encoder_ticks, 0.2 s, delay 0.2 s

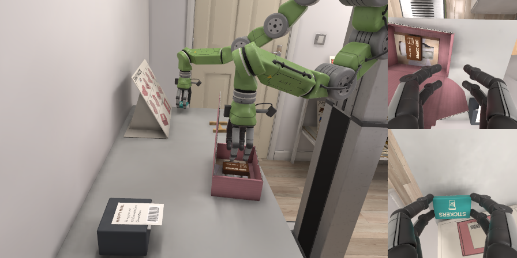R joints 29 35 6 41 150 98 46, 547 -453 46, 0 0 -100, 25 97 0, 68, tips 19 -43 146, 18 42 146, -18 42 146, -18 -43 146. L joints 20 -31 65 75 126 139 16, 399 315 170, 0 0 -100, 0 100 0, 41, tips 19 29 147, 18 -29 147, -18 -29 146, -18 29 147. Torso joints 835. Base. Camera 565 1025 543, -5 -92 -40, -100 3 6
2375,2444,2111,2518,3759,3158,2573,68,19,-43,146,18,42,146,-18,42,146,-18,-43,146,2281,1692,2792,2896,3487,3634,2227,41,19,29,147,18,-29,147,-18,-29,146,-18,29,147,835,0,0,2048

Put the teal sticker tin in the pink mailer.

2338,2262,2280,2704,3629,3411,2478,53,19,-14,141,18,1,134,-18,0,134,-18,0,134,2282,1692,2792,2896,3487,3634,2227,42,18,28,146,18,-29,147,-18,-28,146,-18,29,147,835,0,0,2048
